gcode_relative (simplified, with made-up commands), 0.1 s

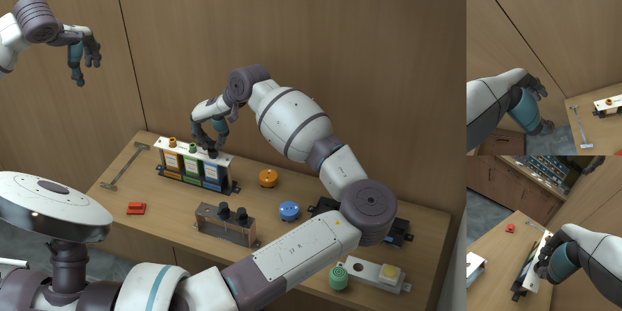R 721 -150 168, -1 0 -100, 24 97 0, 15, tips 21 38 153, 33 72 154, 8 74 154. L 741 178 375, 0 0 -100, -100 0 0, 64, tips 21 -16 153, 34 -100 155, 9 -100 155. Camera -487 -535 1301, 70 19 -68, 20 -98 -7

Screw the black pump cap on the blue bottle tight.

T1 G91 G1 X0.0 Y0.0 Z0.0 A0.0 B0.0 C-2.0 S0.2
T2 G91 G1 X0.0 Y0.0 Z0.0 A0.0 B0.0 C0.0 S64.3
